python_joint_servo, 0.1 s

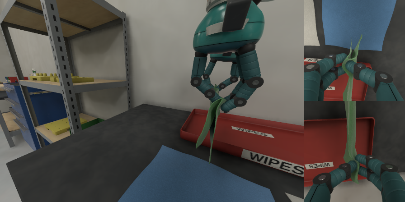R joints 110 58 -94 85 -76 73 164, 564 -181 187, 18 4 -98, 43 90 12, 0, tips 0 -3 144, 12 10 147, -12 10 144. L joints 115 25 -82 89 -76 80 153, 403 -95 183, 8 -4 -100, 41 91 -1, 0, tips 0 -7 139, 12 -20 146, -12 -18 146. Torso joints 480. Base. Head 5 15. Camera 201 8 234, 96 8 -26, 9 -100 0
right.servo_j([1.915, 1.004, -1.634, 1.481, -1.332, 1.279, 2.867])
right.gripper.move(0.000)
right.move_thumb(0.000, -0.003, 0.144)
right.move_index(0.012, 0.010, 0.147)
right.move_middle(-0.012, 0.010, 0.144)
left.servo_j([2.008, 0.442, -1.436, 1.559, -1.334, 1.403, 2.667])
left.gripper.move(0.000)
left.move_thumb(0.000, -0.007, 0.139)
left.move_index(0.012, -0.020, 0.146)
left.move_middle(-0.012, -0.018, 0.146)
torso.move(0.480)
base.move(0.000, 0.000, 0.000)
head.move(0.088, 0.262)

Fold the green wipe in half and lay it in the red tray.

right.servo_j([1.902, 0.967, -1.634, 1.412, -1.370, 1.243, 2.853])
right.move_thumb(0.000, 0.017, 0.132)
right.move_index(0.012, -0.012, 0.138)
right.move_middle(-0.012, -0.001, 0.140)
left.servo_j([1.990, 0.447, -1.442, 1.502, -1.360, 1.385, 2.605])
left.move_thumb(0.000, -0.016, 0.134)
left.move_index(0.012, -0.005, 0.140)
left.move_middle(-0.012, -0.003, 0.140)
